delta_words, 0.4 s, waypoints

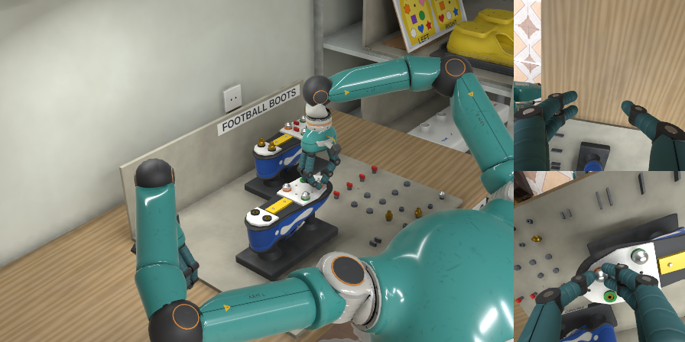R 105 906 1501, 1 100 0, -86 1 -51, 9, tips 0 -14 145, 12 11 146, -12 14 146. L -219 899 1138, 1 100 1, -82 0 58, 62, tips 0 40 145, 12 -39 146, -12 -39 147. Base. Camera 1076, -3 50 86, 100 5 0

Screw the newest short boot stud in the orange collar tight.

R left 2 ccw 12 open 4t500497500i500502500m500502500 L right 0 open 1t500500500i500500500m500500500 B500500500
